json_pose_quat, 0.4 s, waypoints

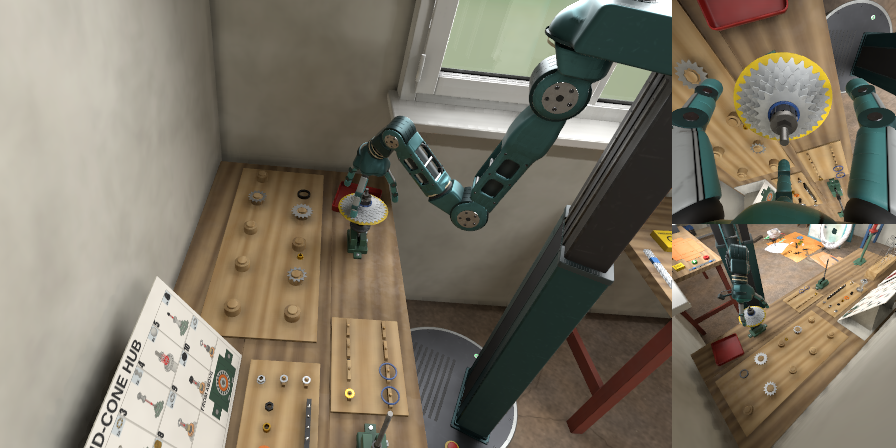R 423 7 183, -2 4 -100, -88 48 4, 148, tips 0 -84 153, 73 42 153, -73 42 153. Base. Camera 148 937 914, 27 -70 -66, -89 -44 11
{"arm": {"position": [0.423, 0.007, 0.183], "rotation": [0.003, -0.509, 0.860, 0.024], "gripper": 0.148, "thumb": [0.000, -0.084, 0.153], "index": [0.073, 0.042, 0.153], "middle": [-0.073, 0.042, 0.153]}, "base": [0.000, 0.000, 0.000]}

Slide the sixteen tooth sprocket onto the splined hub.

{"arm": {"position": [0.423, 0.006, 0.213], "rotation": [-0.001, -0.513, 0.858, 0.001], "gripper": 0.128, "thumb": [0.000, -0.071, 0.152], "index": [0.062, 0.036, 0.153], "middle": [-0.062, 0.036, 0.153]}}
